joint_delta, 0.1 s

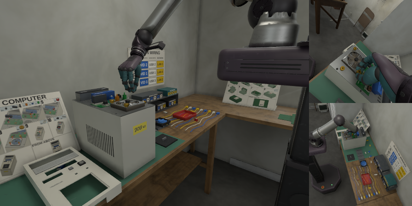R joints 15 50 28 98 24 43 -116, 480 154 299, 0 0 -100, -20 98 0, 7, tips 15 36 124, 24 57 125, 6 58 126, -10 43 56, -22 42 51. Torso joints 893. Base. Camera -26 614 422, 63 -73 -26, -76 -65 0

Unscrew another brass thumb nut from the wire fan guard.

R584458573656696201587493t502513496i498493497m500493497r500499500l501499501 B500500500
